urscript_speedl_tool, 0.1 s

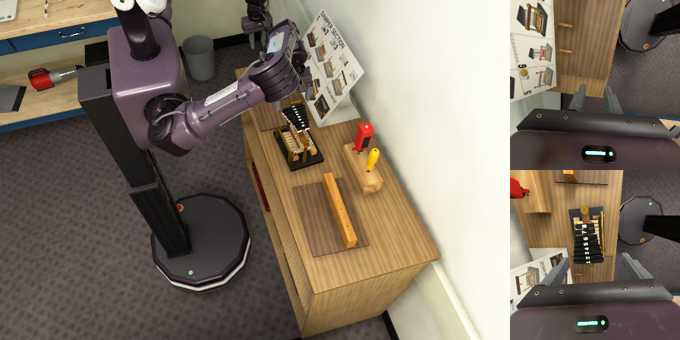R 88 957 911, 1 100 0, -95 1 -33, 100. L -31 969 1239, 0 100 0, -95 0 -32, 33. Base. Camera 1229, -4 83 55, 100 4 0

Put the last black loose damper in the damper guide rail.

speedl(in_tool([0.057, 0.029, -0.058, -0.01, -0.02, 0.00]), a=5) # right
rq_move(24) # right
speedl(in_tool([0.000, 0.000, 0.000, 0.00, 0.00, 0.00]), a=5) # left
rq_move(178) # left
set_base([0.000, 0.000, 0.00])
